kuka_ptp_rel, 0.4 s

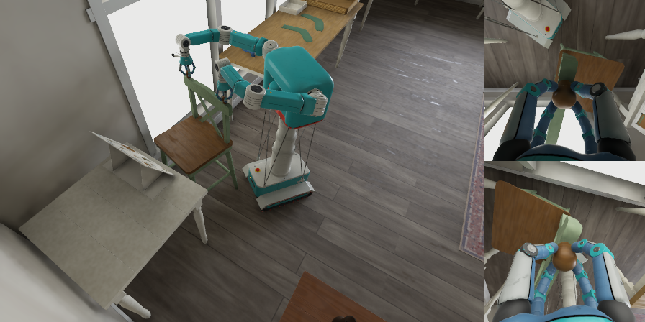R joints 81 66 -64 68 93 -98 -164, 553 -424 280, 0 0 -100, -100 -6 0, 32, tips 0 -22 123, 23 0 123, 0 24 124, -23 0 123. L joints 106 10 -73 70 -78 91 163, 408 -99 283, -1 0 -100, 16 99 0, 32, tips 0 22 124, 23 0 124, 0 -23 124, -23 0 124. Torso joints 406. Base. Camera 764 1134 1302, -22 -58 -78, -94 35 1

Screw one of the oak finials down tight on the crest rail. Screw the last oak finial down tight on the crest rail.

R: PTP_REL {A1 0.74, A2 0.30, A3 -1.06, A4 0.16, A5 0.79, A6 0.20, A7 40.26}
R: GRIP(13.9)
R: SET_thumb({thumb_x 0.0, thumb_y 21.3, thumb_z -17.0})
R: SET_index({index_x -30.8, index_y 0.0, index_z -25.5})
R: SET_middle({middle_x 0.0, middle_y -31.8, middle_z -27.8})
R: SET_ring({ring_x 31.3, ring_y 0.0, ring_z -26.4})
L: PTP_REL {A1 -1.03, A2 -0.08, A3 1.73, A4 0.46, A5 -1.72, A6 1.33, A7 -39.88}
L: GRIP(13.2)
L: SET_thumb({thumb_x 0.0, thumb_y -24.3, thumb_z -17.6})
L: SET_index({index_x -33.0, index_y 0.0, index_z -26.6})
L: SET_middle({middle_x 0.0, middle_y 32.3, middle_z -25.9})
L: SET_ring({ring_x 32.3, ring_y 0.0, ring_z -25.5})
SET_torso({t1 -1.1})
